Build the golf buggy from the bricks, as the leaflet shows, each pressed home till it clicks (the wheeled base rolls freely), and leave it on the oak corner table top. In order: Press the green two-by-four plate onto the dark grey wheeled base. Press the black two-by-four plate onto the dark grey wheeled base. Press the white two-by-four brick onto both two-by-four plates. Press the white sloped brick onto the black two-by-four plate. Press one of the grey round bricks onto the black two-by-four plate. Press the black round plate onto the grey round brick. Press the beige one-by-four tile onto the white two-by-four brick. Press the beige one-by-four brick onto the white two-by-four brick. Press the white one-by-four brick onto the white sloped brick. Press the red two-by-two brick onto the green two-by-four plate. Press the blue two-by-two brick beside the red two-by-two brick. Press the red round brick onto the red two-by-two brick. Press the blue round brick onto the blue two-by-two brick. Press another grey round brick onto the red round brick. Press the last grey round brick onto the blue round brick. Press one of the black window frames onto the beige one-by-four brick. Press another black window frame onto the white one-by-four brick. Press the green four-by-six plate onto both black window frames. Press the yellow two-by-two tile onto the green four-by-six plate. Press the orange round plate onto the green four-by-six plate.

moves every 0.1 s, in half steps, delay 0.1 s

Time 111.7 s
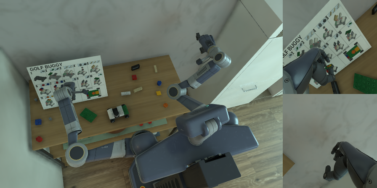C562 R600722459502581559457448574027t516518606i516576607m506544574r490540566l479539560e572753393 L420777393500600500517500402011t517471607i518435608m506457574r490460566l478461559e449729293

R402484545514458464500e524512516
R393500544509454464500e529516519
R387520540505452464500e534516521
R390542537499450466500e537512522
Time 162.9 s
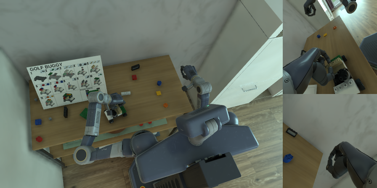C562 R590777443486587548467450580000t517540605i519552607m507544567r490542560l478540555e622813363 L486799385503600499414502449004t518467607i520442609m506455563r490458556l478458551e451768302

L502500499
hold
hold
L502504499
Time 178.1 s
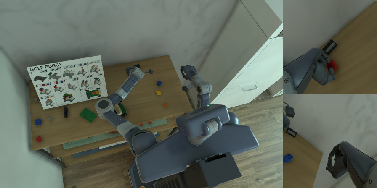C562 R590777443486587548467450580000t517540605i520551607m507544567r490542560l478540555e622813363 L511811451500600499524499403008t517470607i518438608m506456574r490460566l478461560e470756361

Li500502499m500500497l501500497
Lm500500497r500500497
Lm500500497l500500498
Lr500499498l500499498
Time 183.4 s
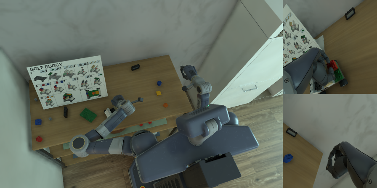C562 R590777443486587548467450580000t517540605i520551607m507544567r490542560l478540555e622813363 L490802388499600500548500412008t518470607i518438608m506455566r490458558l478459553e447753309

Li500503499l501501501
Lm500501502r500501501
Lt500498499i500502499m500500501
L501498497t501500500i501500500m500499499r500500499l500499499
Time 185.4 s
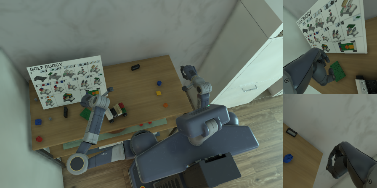C562 R590777443486587548467450580000t517540605i519551607m507544567r490542560l478540555e622813363 L440782377501600499584499446011t517471606i517435608m506456574r490459566l478461559e450743285

L384500473501468502500e501498497
L386504472501468502500e500500500
L386506472501468502500e496502512
L386510474501468502500e494502522
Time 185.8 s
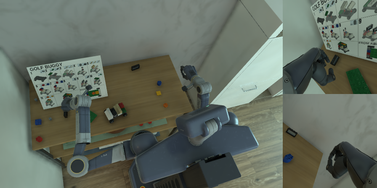C562 R590777443486587548467450580000t517540605i519551607m507544567r490542560l478540555e622813363 L414783371501600500595499468011t517471606i517435608m506456574r490459566l478461559e449743285

L386514474501468502500e492504529
L387520476501468502500e491504536
Re498498501 L389526475499468503500
L392532476499466503500
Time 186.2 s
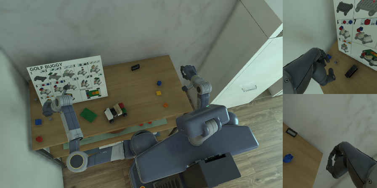C562 R590777443486586548467450580000t517540605i519551607m507544567r490542560l478540555e622813363 L388787365501600500600499493011t517471606i517435608m506456574r490459566l478461559e448744293

L399542478501468502500
L411556481501470504500
L432560486500476504500
L460554492499488503500
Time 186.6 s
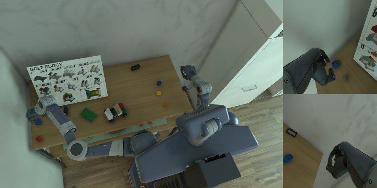C562 R590777443486587548467450580000t517540605i519551607m507544567r490542560l478540555e622813363 L366798360501600500599499517011t517471606i517435608m506456574r490459566l478461559e446749308

L484540498501496502500
L497520499
hold
hold
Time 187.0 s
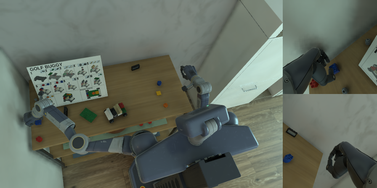C562 R590777443486586548467450580000t517540605i519551607m507544567r490542560l478540555e622813363 L362806359501600500598499520011t517471606i517435608m506456574r490459566l478461559e447751311

hold
hold
L504496500
L505496502
hold
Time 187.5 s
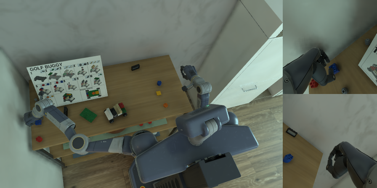C562 R590777443486587548467450580000t517540605i519551607m507544567r490542560l478540555e622813363 L362806360500600500598500520011t517471606i517435608m506456574r490459566l478461559e447751311

hold
hold
L504502494
L507508491500498500500
L507512491
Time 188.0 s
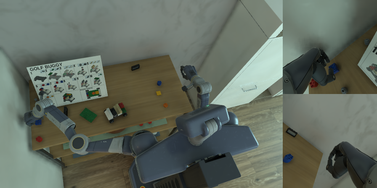C562 R590777443486587548467450580000t517540605i519551607m507544567r490542560l478540555e622813363 L363806359500600500598500520011t517471606i517435608m506456574r490459566l478461559e447752310

L504516494
L502516495
L503512497
L503508497
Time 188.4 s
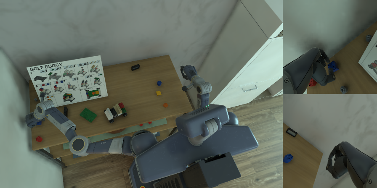C562 R590777443486587548467450580000t517540605i519551607m507544567r490542560l478540555e622813363 L363810358501600500598500521011t517471606i517435608m506456574r490459566l478461559e447754309

L504504499
L502502499
hold
hold
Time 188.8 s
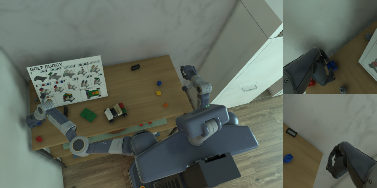C562 R590777443486586548467450580000t517540605i519551607m507544567r490542560l478540555e622813363 L363811358500600500598500521011t517471606i517435608m506456574r490459566l478461559e447755309

Li500499500
hold
L504498499t500495500i500505500
L504496499i500504500
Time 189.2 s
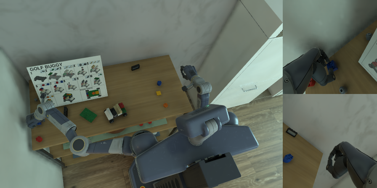C562 R590777443486587548467450580000t517540605i519551607m507544567r490542560l478540555e622813363 L363811358500600500598500521011t517471606i518435607m506456574r490459566l478461559e447755309

Lt500497500i500504500
Lt500501499i500501499
Lt501498498i501503498m500500498r500500498l501500499
L502498499m500500497r500500497l501500497
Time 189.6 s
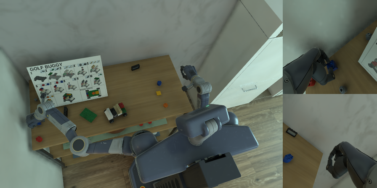C562 R590777443486587548467450580000t517540605i519551607m507544567r490542560l478540555e622813363 L363811358500600500598500521008t517470606i518437607m506456574r490459566l478461559e447755309

L502498499i500502499m500500497
Li500502500m500500497r500500497
Lt500499500m500500497l500499498
Lr500499498
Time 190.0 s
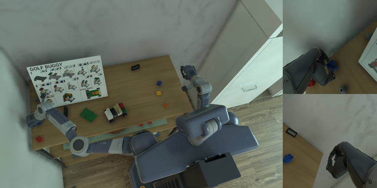C562 R590777443486587548467450580000t517540605i519551607m507544567r490542560l478540555e622813363 L363811358500600500598500521007t518469606i518437607m507456570r490460562l479461556e447755309

hold
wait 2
L503500497
hold
hold
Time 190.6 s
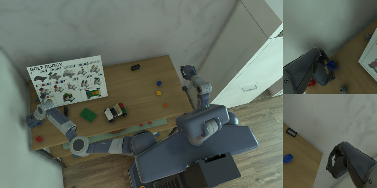C562 R590777443486587548467450580000t517540605i519551607m507544567r490542560l478540555e622813363 L363811358500600500598500521007t518469607i518438608m507456568r490459561l478460555e447755309

hold
L501492497e500490500
L502480499
L504458500t499497499i500503499m500500499
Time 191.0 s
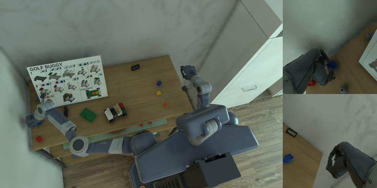C562 R590777443486587548467450580000t517540605i519551607m507544567r490542560l478540555e622813363 L363810358500600500598500521007t518469607i518438608m507456568r490459561l478460555e447753309

L509438501
L522414502500504500500
L536396505500510500500e496452469
L557394508500516500500e502448456
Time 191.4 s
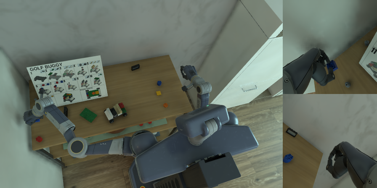C562 R590777443486587548467450580000t517540605i519551607m507544567r490542560l478540555e622813363 L366795359500600500598500519007t517469607i518438608m507456567r490459561l478460555e446748306

L575400511500522500500
L589412514500526500500
L598424515499528498500
L608436518499530498500i501504498r500500499l500500499e511474457
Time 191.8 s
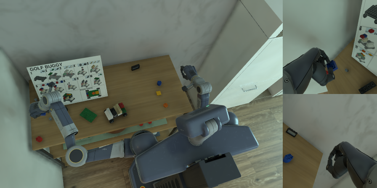C562 R590777443486587548467450580000t517540605i519551607m507544567r490542560l478540555e622813363 L386773362499600500600501499007t517469607i518438608m507456567r490459561l478460555e448738292

L615446519499530498500t501496498m500500499e511474463
L619458518499530498500r500499498e510482470
L621466519501532497500m500500498l501500499e509486475
L622474521501532497500e506494483
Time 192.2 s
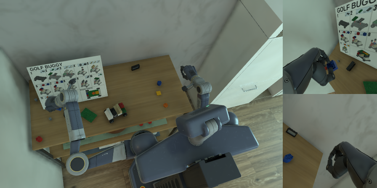C562 R590777443486587548467450580000t517540605i519551607m507544567r490542560l478540555e622813363 L408764366499600500598501479007t517469607i518438608m507456567r490458559l478460554e450734286

L624482520499532498500e503496492
L627490521499532498500e500498500
L627496521499532498500e497498510
L627506521501532497500e495502515
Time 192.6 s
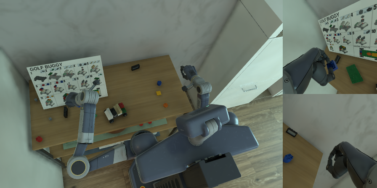C562 R590777443486587548467450580000t517540605i519551607m507544567r490542560l478540555e622813363 L439761371499600499588501453007t517469607i518438608m507456565r490458559l479460553e451732284

L627512521501532497500e492502524
L625520522499532498500e490498534
L623530523499532498500e488502546
L620540521499532498500e487506555
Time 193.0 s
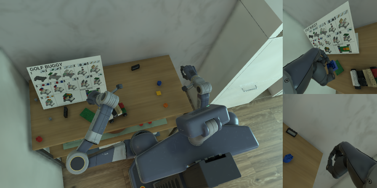C562 R590777443486587548467450580000t517540605i519551607m507544567r490542560l478540555e622813363 L466766376499600500575500433007t517469607i518438608m507456565r490458559l479460553e449732291

Ri500499500 L615550519501530497500e487512561
L605564516501528497500e489520565
L595576516500528500500t500497498e491524570
L575588511500522500500t500497499i500503499m500500501e494532561
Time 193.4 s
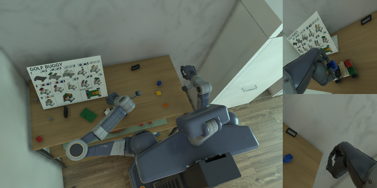C562 R590777443486587548467450580000t517540605i519552608m507544567r490542560l478540555e622813363 L489780380499600500558500418007t517469607i518438608m507456565r490458559l479460553e447735305

L554592507502516499500i500504498e498542544
L530580501502510499500e499540524
L510558498t501496498i501504498
L501530497m500500499
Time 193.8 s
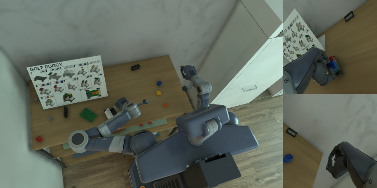C562 R590777443486587548467450580000t517540605i519552608m507544567r490542560l478540555e622813363 L497797381500600500551500414007t517469607i518438608m507456566r490458559l479460553e446742312

hold
Lt500497498
Lt500498499i500503499m500500501
Lm500500502r500500501l500500501
Lr500501501
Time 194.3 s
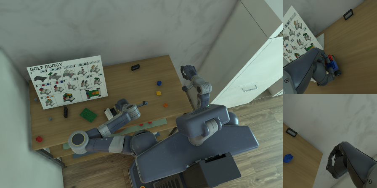C562 R590777443486586548467450580000t517540605i519552608m507544567r490542560l478540555e622813363 L496799381500600500551500414007t517469607i518438608m507456566r490458559l479460553e446744311

Ri500498499 L499500498
hold
Ri501498499
hold
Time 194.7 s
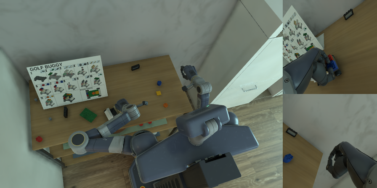C562 R590777443486587548467450580000t517540605i519551608m507544567r490542560l478540555e622813363 L496799381500600500551500414007t517469607i518438608m507456567r490459560l479460554e446745311

hold
L496500500500502500500
L490502502500504500500
L492502501
